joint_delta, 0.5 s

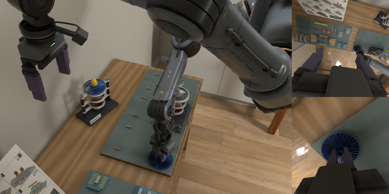R joints 60 -11 -121 65 -56 -17 103, 319 86 39, 0 0 -100, 92 -39 0, 20. L joints 143 30 -145 75 -84 47 115, 541 374 625, 0 0 -100, 0 -100 0, 94. Torso joints 775. Base. Camera 180 779 1042, 22 -70 -68, -95 -32 3

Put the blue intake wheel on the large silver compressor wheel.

R534537532603456473550480 L500500500500500500501500
